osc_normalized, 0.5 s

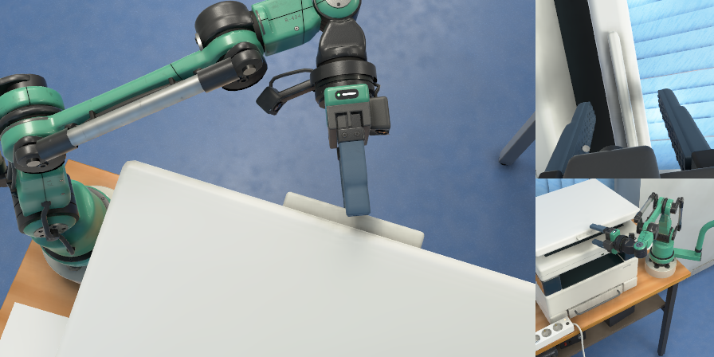R 293 -215 1154, -38 -91 -14, -11 -11 99, 51. Camera 192 -321 1667, 8 30 -95, 89 -44 -6

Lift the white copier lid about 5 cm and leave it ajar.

[0.072, 0.441, 0.001, -0.002, 0.000, 0.189, -1.00]
